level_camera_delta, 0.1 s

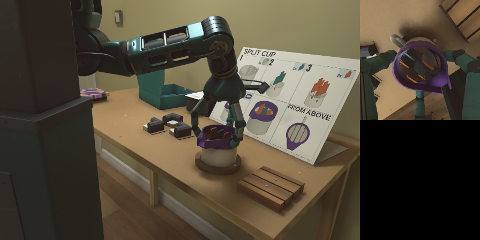R 109 254 607, 0 100 1, -54 1 -84, 90, tips 0 -53 152, 46 26 152, -46 27 152. Base. Camera 341, 1 34 94, 100 -2 0

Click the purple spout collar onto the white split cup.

R500505500500500500485t500527495i466474488m534473488 B500500500
